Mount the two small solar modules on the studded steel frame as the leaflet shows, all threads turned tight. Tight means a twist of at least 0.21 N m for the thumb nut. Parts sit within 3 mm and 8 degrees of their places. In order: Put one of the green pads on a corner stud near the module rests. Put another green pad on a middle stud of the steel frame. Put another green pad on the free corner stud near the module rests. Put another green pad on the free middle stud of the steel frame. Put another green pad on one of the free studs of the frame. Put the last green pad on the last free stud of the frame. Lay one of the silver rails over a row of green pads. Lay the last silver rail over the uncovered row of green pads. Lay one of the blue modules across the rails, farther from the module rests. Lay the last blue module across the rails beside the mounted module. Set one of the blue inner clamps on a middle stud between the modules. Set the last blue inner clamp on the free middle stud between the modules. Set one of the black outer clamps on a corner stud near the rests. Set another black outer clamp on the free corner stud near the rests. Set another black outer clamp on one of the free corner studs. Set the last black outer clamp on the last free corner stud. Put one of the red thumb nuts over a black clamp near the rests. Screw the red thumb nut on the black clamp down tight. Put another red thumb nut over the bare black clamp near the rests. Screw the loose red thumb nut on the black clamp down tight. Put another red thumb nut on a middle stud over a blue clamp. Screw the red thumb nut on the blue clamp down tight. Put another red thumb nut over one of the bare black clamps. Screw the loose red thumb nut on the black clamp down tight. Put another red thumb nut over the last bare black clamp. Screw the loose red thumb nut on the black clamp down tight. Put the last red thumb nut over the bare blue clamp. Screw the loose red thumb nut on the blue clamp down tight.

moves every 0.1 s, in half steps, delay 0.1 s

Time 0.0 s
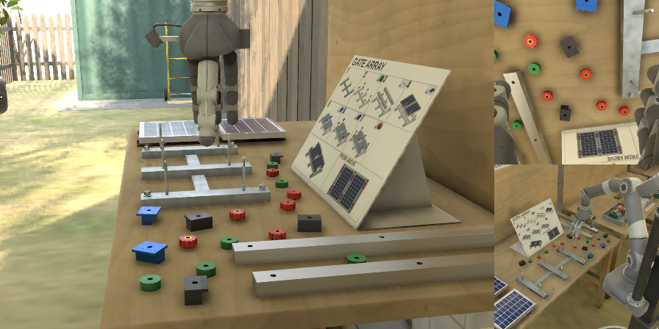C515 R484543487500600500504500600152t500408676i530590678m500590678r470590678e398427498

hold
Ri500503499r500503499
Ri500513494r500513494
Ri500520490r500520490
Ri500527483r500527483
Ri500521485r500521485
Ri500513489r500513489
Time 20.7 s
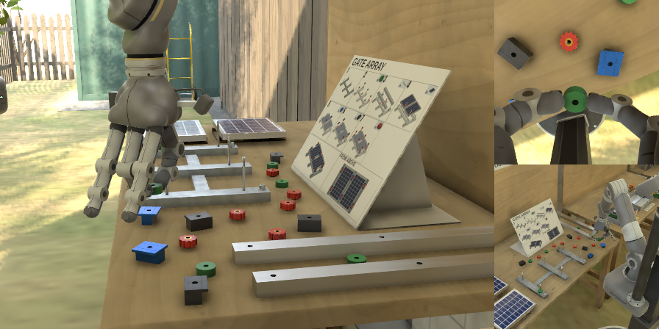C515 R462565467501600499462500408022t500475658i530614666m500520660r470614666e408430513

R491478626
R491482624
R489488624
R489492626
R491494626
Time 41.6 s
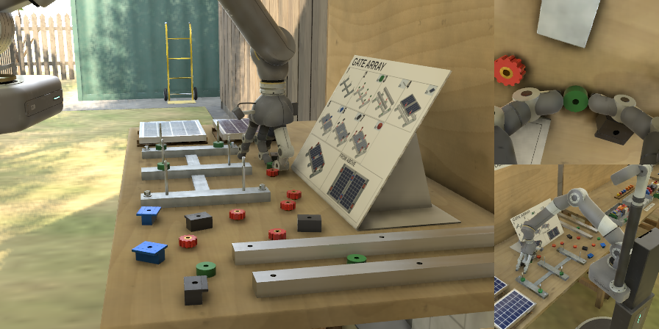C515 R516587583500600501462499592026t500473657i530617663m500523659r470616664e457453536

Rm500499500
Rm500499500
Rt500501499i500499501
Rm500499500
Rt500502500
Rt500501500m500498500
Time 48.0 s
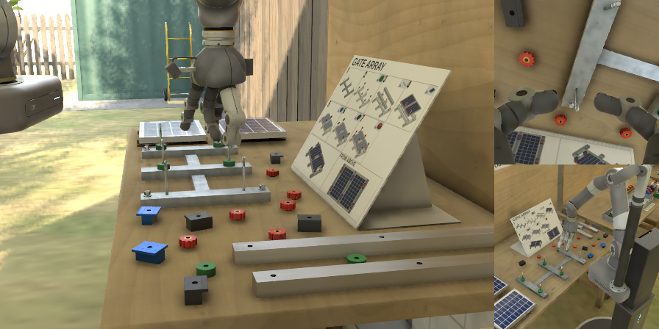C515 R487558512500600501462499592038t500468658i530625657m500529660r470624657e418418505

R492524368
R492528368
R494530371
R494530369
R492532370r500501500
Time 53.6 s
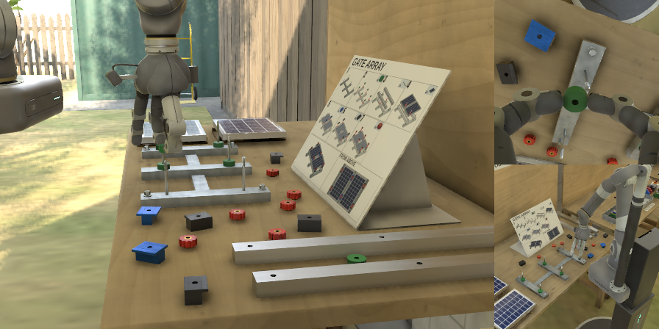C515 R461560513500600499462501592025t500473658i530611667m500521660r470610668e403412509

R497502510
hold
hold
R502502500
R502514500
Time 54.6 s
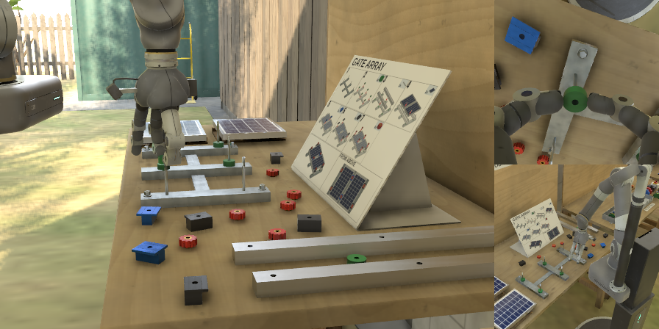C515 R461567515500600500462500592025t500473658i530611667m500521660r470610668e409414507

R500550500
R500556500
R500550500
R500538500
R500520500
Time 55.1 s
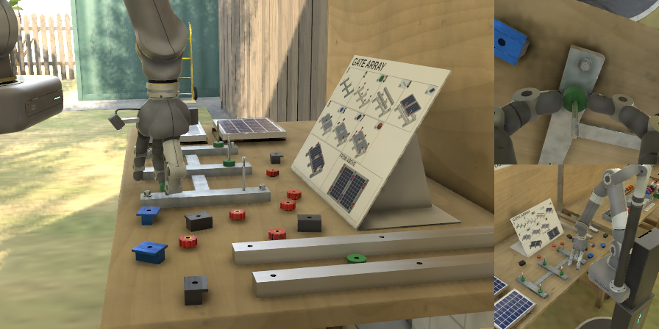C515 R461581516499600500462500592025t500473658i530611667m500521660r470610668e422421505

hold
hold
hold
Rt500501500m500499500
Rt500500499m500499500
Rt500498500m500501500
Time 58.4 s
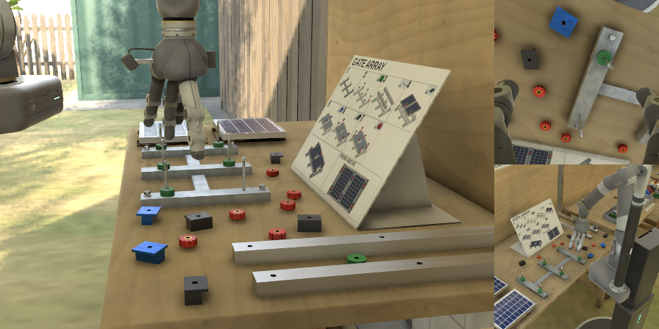C515 R470553505500600500462500592150t500414678i530624657m500587679r470624657e402412506

hold
R502500496500502500500t500502499m500495500
R510500483500510500500t500511499m500488500
R522500466500520500500m500488500
R541504436500538500500t500510499m500489499
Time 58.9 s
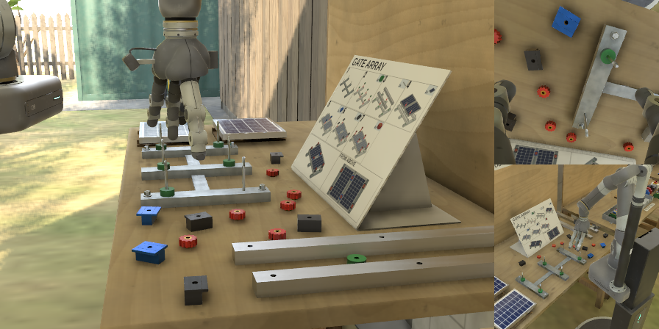C515 R472553503500600500467500594141t500416677i530624657m500581679r470624657e403412506

R562508412500554500500t500508500m500489500
R577512402500560500500t500507500m500488500
R583516400500560500500t500506500m500488500
R587520405498558500500t500507500m500488500
R592522409498556500500t500507500m500488500
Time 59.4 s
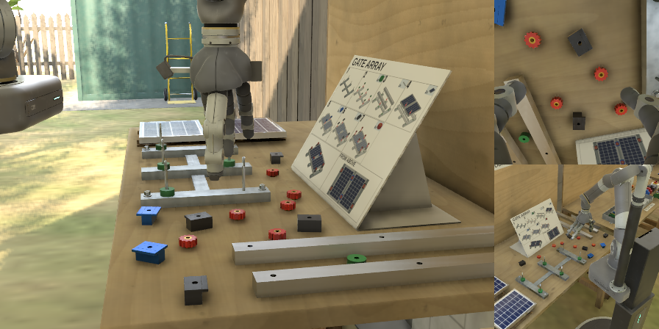C515 R491556478499600501519499598112t500427676i530624657m500563678r470624657e416421494

R598526414498554498500t500508500m500488500
R599530416498554498500t500509500m500488500
R601532422498552498500t500509500m500488500
R602532426498548498500t500510499m500488500
R597532436498542498500t500510500m500488500
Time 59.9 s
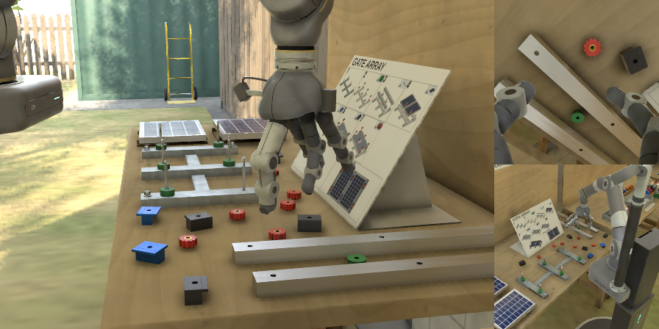C515 R518564455499600501565500576083t500438676i530624657m500545678r470624657e437440484

R588530443498538498500t500510500m500488500
R571524455498530498500t500509500m500495500
R551516471498520498500t500511500m500495500
R528508487498510496500t500512500m500496500
R508502497t500512500
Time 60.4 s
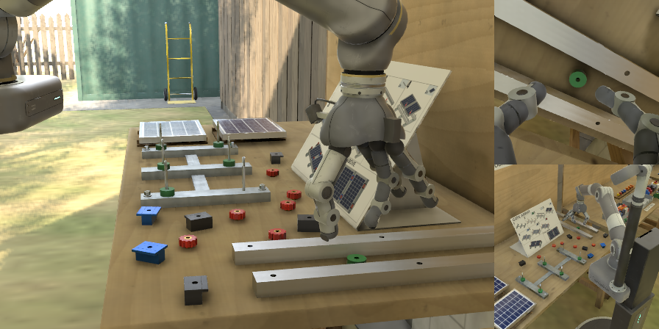C515 R537570442499600501584501554056t500453676i530624657m500532678r470624657e453465480

Rt500512500
Rt500502499m500496499
R502500500t500502500m500499500
Rt500502500m500499500
Rt500501500m500501500
Rt500505500m500501500
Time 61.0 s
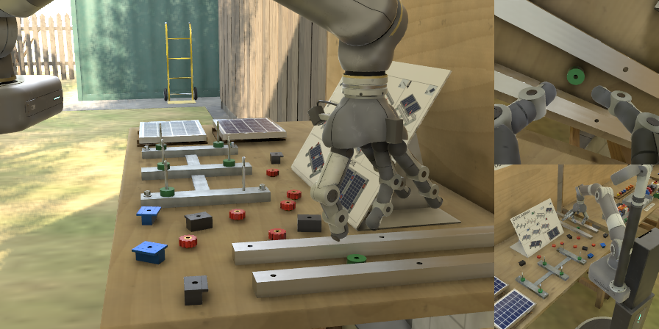C515 R538570442500600500584500554041t500464676i530624657m500528678r470624657e453466480

Rt500503499i500499501m500496499r500498502
Rt500501500i500500499m500501500r500501500
Rt500501500m500499500r500501500
Rt500502500i500502498m500502500
Ri500505496
R500512500
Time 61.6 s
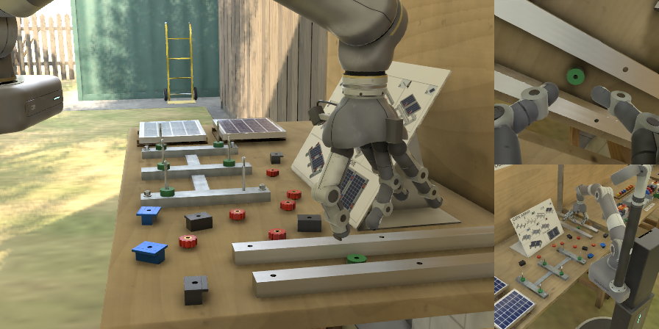C515 R538570442500600500584500554038t500467676i530621661m500528678r470624657e453466480

R500530500i500502498
R500546500
R500554500
R500544500
R500528500
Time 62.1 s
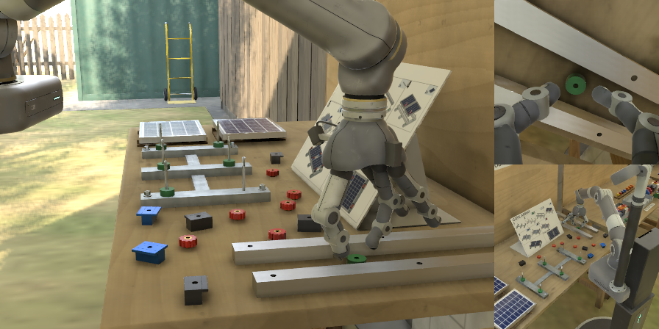C515 R538579442500600500584500554038t500468676i530624657m500529678r470625657e455471479

R500510500
hold
Rm500500501
R500506500500500500500
Rt500500501
R498504500
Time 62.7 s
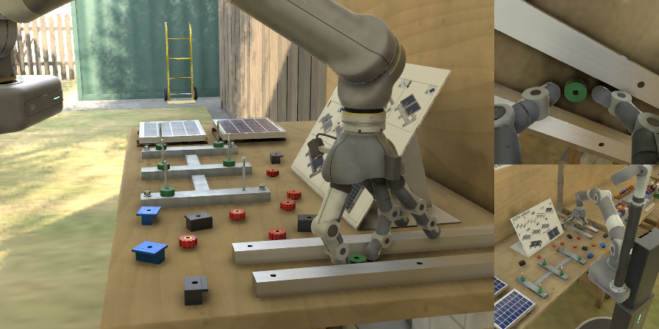C515 R538583442500600500584500554037t500468676i530624657m500529678r470625657e456472479

R498502500t500501500m500499500
R500500500t500509500m500490500
Rt500502499m500496499r500499501
Rt500506499i500495504m500492498r500495504
Rt500507498i500493506m500492497r500493506
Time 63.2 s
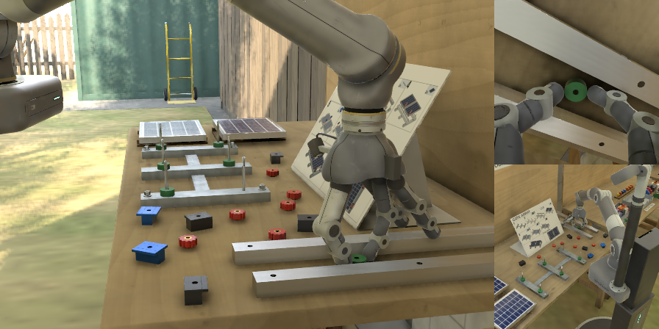C515 R538583442500600500584500554027t500472676i530624657m500523678r470624657e456472479

Ri500492506r500492506
Ri500492506r500492506
Ri500492506r500492506
Ri500492505m500494498r500492505
Ri500492505r500492505
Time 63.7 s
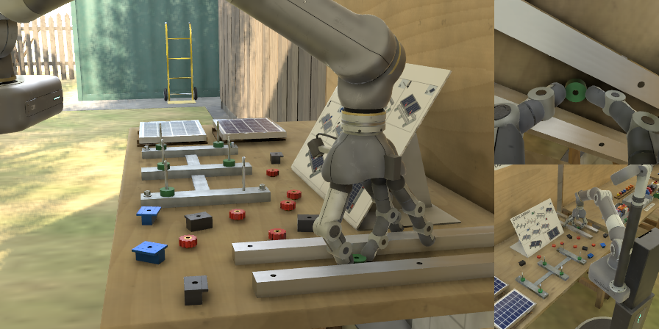C515 R538583442500600500584500554023t500475675i530612667m500521677r470612667e456472479

R500496500i500492505r500492505
R498488500i500492505r500492505
R498472500i500492505r500492505
R500452500i500493504r500492504
R491428511500498500500
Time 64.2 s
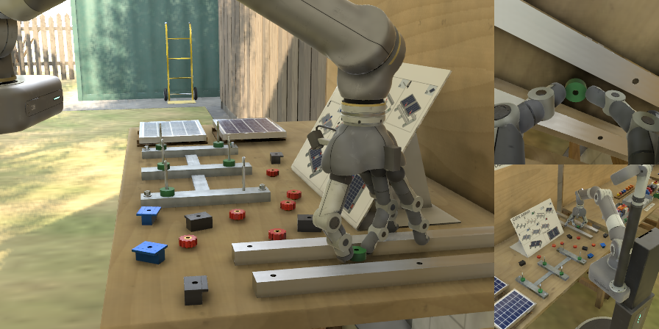C515 R538578442500600500584500554023t500475675i530601674m500521677r470600674e455470479

R477410528500494502500
R457418548500488502500
R439446568500482500500
R429464583502480500500
R424470592502478502500
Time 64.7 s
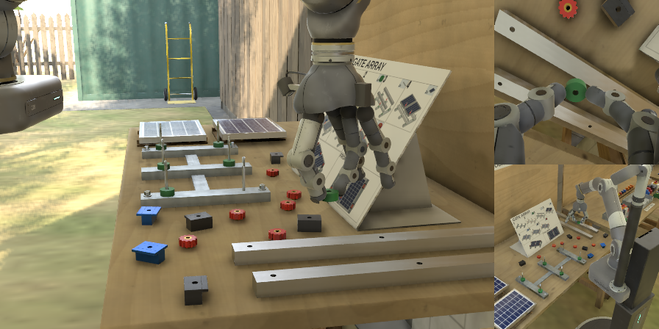C515 R527559454501600499578500563023t500475675i530598675m500521677r470596676e445448485

R427478599500476502500
R436484608500474502500
R444490613502476502500
R452496616502476502500
R459498618502476502500
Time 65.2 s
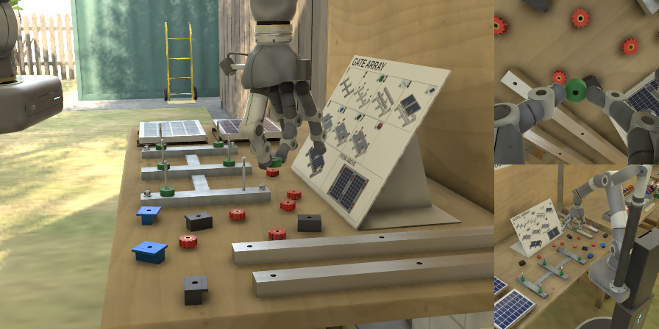C515 R509555483501600499562500579023t500475675i530598675m500521677r470596676e431428497

R465500621502476502500
R469502617500476502500
R474504612500478502500
R480506592502482502500
R487504561502488500500
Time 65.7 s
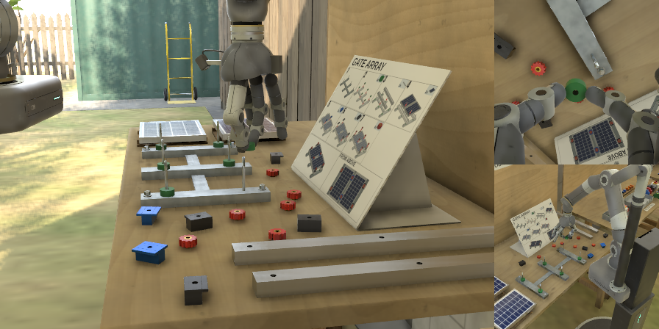C515 R500555515500600499543501590023t500475675i530598675m500521677r470596676e425422509

R493502531502492500500
R497500512
hold
hold
hold
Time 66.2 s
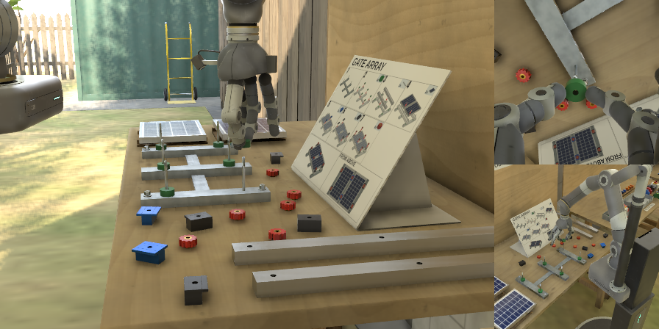C515 R498555521500600500538500592023t500475675i530598675m500521677r470596676e425421511

R500514500
R500526500
R500528500
R500526500
R500532500
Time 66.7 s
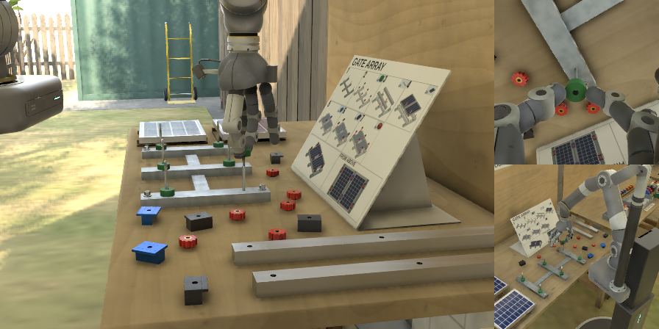C515 R498561521500600500538500592023t500475675i530598675m500521677r470596676e427423511

R500540500
R500552498
R500558498
R500550500
R500538502
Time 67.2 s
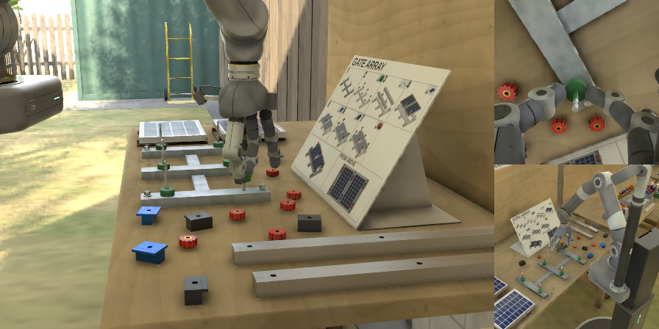C515 R498574521499600500538500592022t500475675i530598675m500521677r470596676e435428510

R498520500
hold
hold
hold
Rt500503499i500499500m500495499r500499500
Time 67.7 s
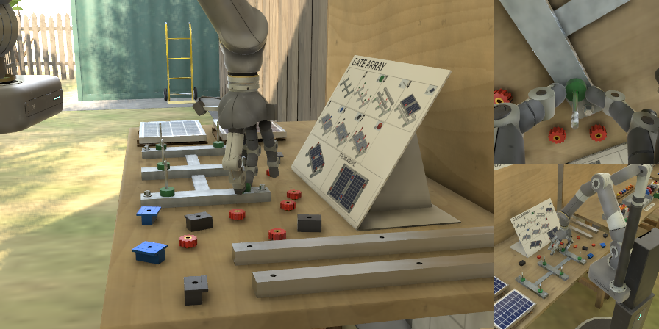C515 R498578521500600500538500592022t500475675i530598675m500521677r470596676e438431510

Rt500501500m500498500
Rt500499500i500501500m500501500r500501500
Rt500498500i500501500m500502500r500501500
Rt500496500m500503500
Rt500496500m500504500
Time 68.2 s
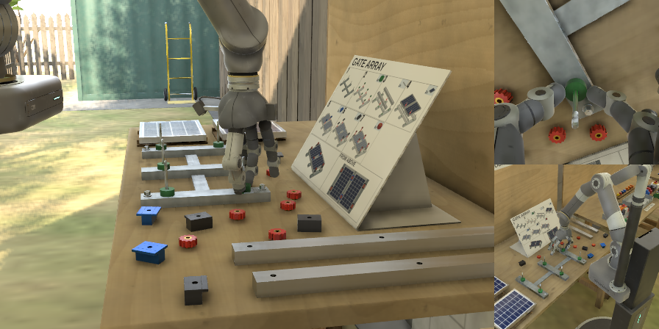C515 R498578521500600500538500592026t500474675i530598675m500523677r470596676e438431510

Ri500507496m500504500r500508496
Rt500497500i500515491m500504500r500517490
R500498500i500516490m500503501r500518489
R500486500t500498501i500514490r500516489
R500468500i500512491m500502501r500513490
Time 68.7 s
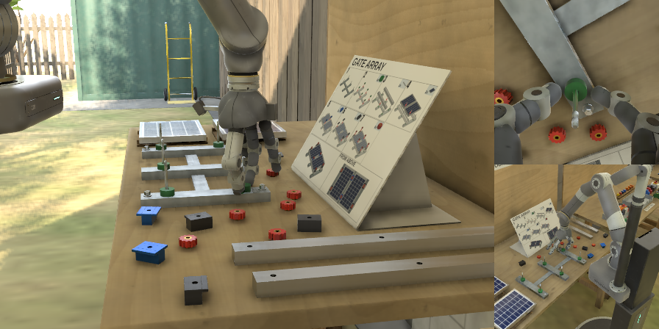C515 R498577521500600500538500592035t500469675i530613667m500528678r470612666e438431510

R500442500i500510492m500501500r500509493
R500418500r500506495
R500408502
R500412500i500501499
R500434500i500501499
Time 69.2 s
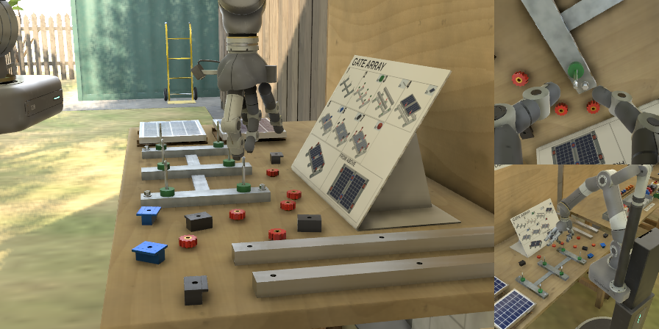C515 R498558521500600500538500592038t500468676i530624658m500529678r470624657e427423511

R502460500
R502482500
Ri500502498
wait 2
Rt500497501i500501499m500503501r500499501
Rt500483505i500494505m500518504r500491507
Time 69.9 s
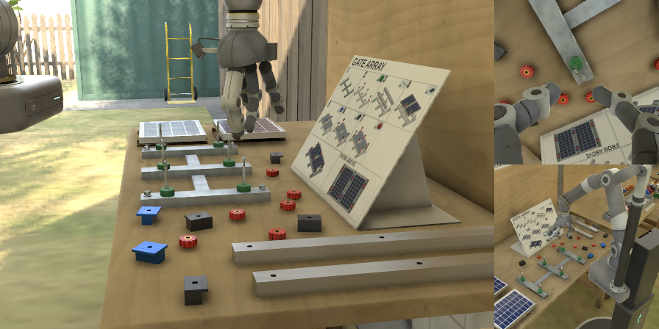C515 R498550521500600500538500592039t500468676i530623659m500530678r470624657e422419512

Rt500461505i500481513m500536505r500479515
Rt500446500i500479514m500551500r500472518
Rt500455496i500478512m500539497r500475514
Rt500472493i500488504m500524495
Ri500496500m500511497
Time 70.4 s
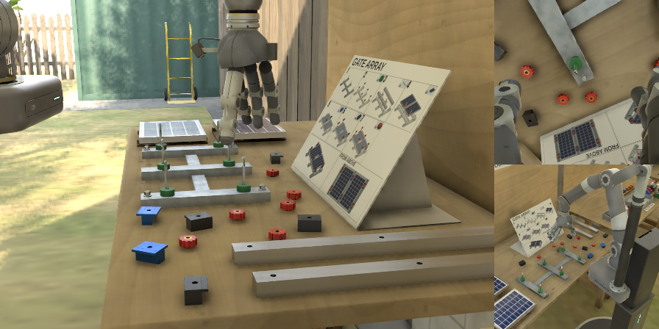C515 R498550521500600500538500592145t500414679i530592679m500583681r470594677e422419512

Rm500506498
Rt500498499
R500498500t500507500i500492500m500492500r500491500
R500496500t500512500i500488500m500488500r500488500
R500496500i500489499m500489499r500489499
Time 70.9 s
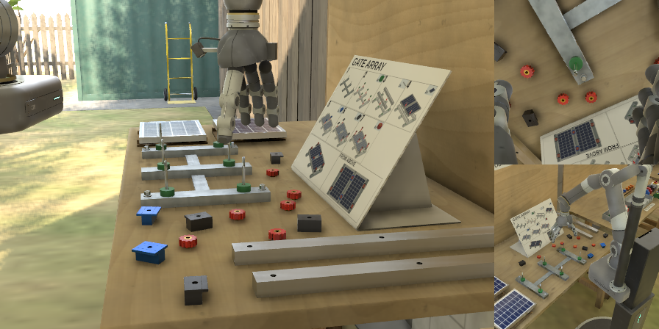C515 R498550521500600500538500592149t500412677i530585679m500585679r470584679e422419512

Rt500508499i500490499m500490499r500490499
Rt500507500i500489500m500489500r500489500
Rt500507499i500488500m500488500r500488500
Rt500507499i500488500m500488500r500488500
Rt500507499i500488500m500489500r500488500
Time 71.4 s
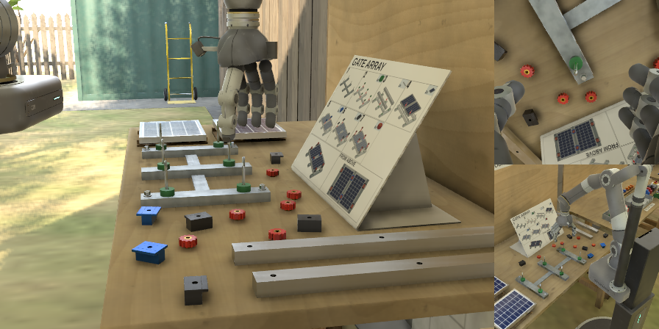C515 R498549521500600500538500592117t500425676i530566678m500566678r470566678e421419512

Rt500508500i500488500m500488500r500488500
Rt500509500i500488500m500488500r500488500
Rt500510500i500488500m500488500r500488500
Rt500511500i500488500m500488500r500488500
Rt500511500i500488500m500488500r500488500
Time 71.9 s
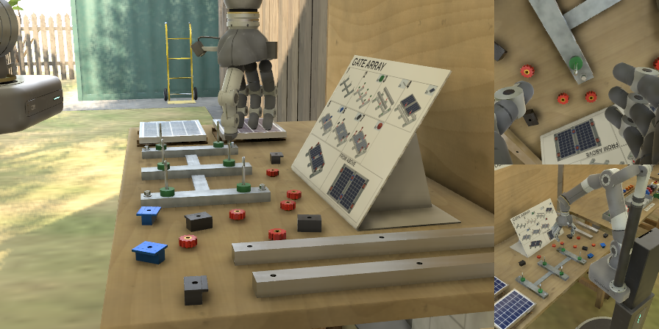C515 R498549521500600500538500592088t500437676i530548678m500548678r470548678e421419512

Rt500511500i500488500m500488500r500488500
Rt500511500i500495500m500495500r500495500
Rt500512500i500495500m500495500r500495500
Rt500512500 B500500499
Rt500512500i500497500m500497500r500497500 B502500491
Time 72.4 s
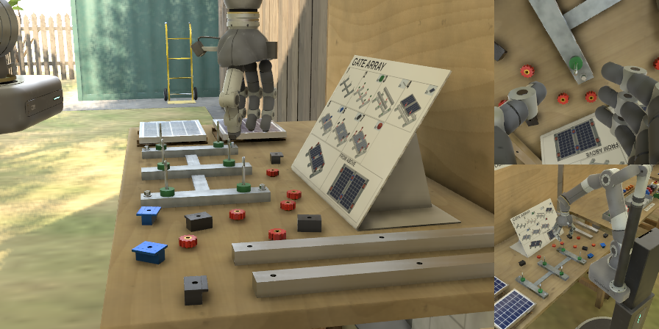C515 R498549521500600500538500592059t500453676i530536678m500536678r470536678e421419512

Rt500501500 B507500475
R502500496t500503499i500496499m500496499r500497499 B512500457
Rt500501500i500499500m500499500r500499500 B515499445
R500500496500502500500t500505500i500499500m500499500r500499500 B516499440
Rt500507499i500499500m500498500r500498500 B515499445
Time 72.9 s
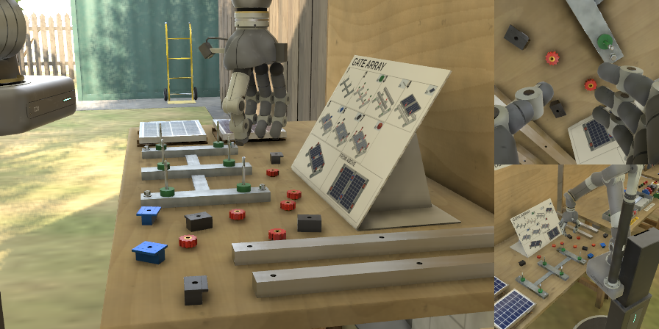C515 R502549500500600500551500586049t500460676i530533678m500533678r470533678e424419504

Rt500501500i500501500m500501500r500501500 B512499455
Rt500502500 B508500471
R498500502 B503500489
R499498506500498500500t500501500
hold
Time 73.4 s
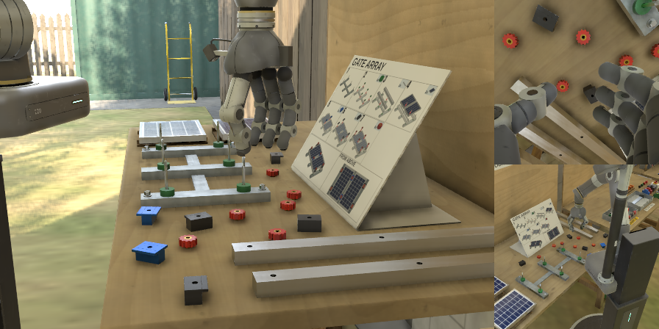C515 R503549483500600500561500579046t500464676i530533678m500533678r470533678e426419495

hold
hold
hold
R502500498
R512504488500494500500
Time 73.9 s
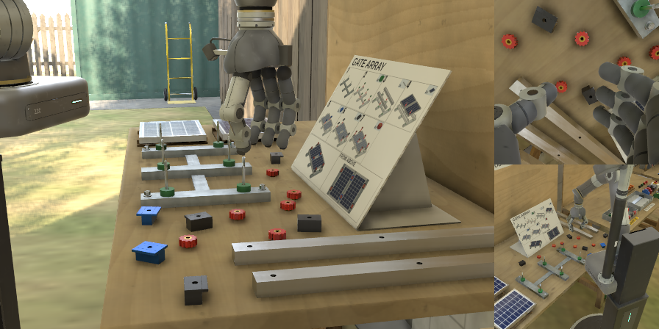C515 R503549484500600500561500580046t500464676i530533678m500534678r470534678e426419495

R526510474500488500500
R551520450500478500500
R572528428500470500500
R582534416500466500500
R586534414500462498500
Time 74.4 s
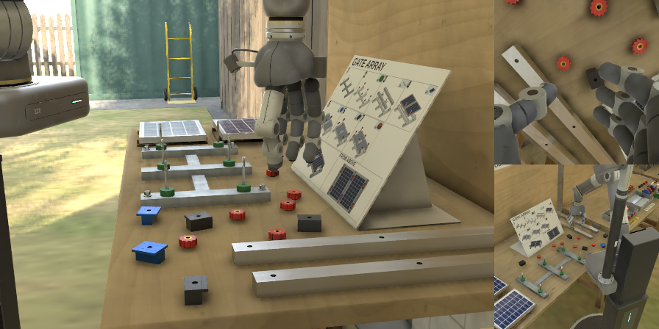C515 R516554471499600500544500590046t500464676i530533678m500534678r470534678e435426487

R588532414500462498500
R590532413500462498500
R584534416498464498500
R579532421498466498500
R569526433500470498500
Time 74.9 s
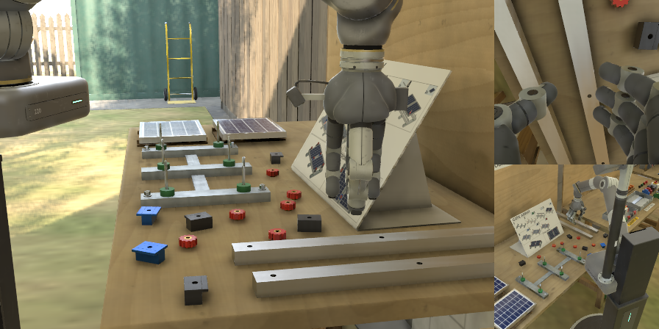C515 R540563448499600500510500600046t500464676i530533678m500534678r470534678e452450473

R556520445499476496500
R551518452497480496500
R546514458498482498500
R539514466498484498500
R527510476498490498500
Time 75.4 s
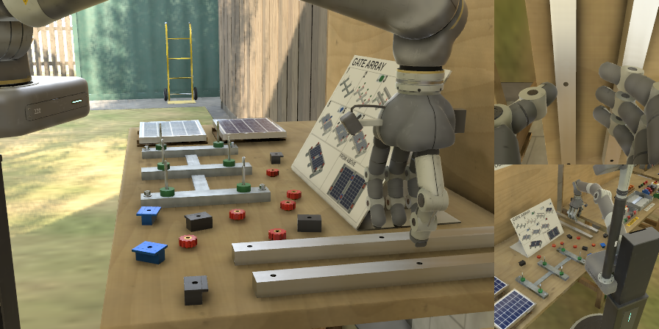C515 R554569433499600501488499599046t500464676i530533678m500534678r470534678e464477469

R510504488500496498500
hold
hold
hold
R500512500
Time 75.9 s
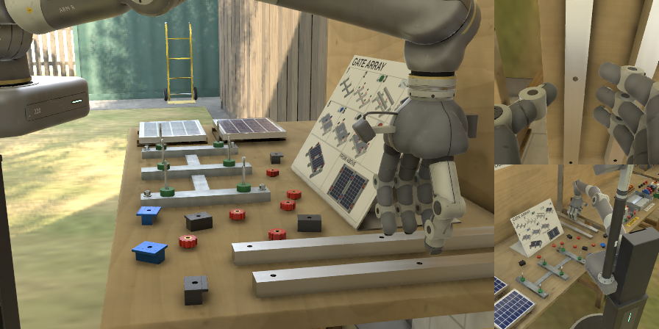C515 R557570431500600500485500599046t500464676i530534678m500534678r470534678e467485470

R500528500
R500544500
R502550500
R500542500
R500528500
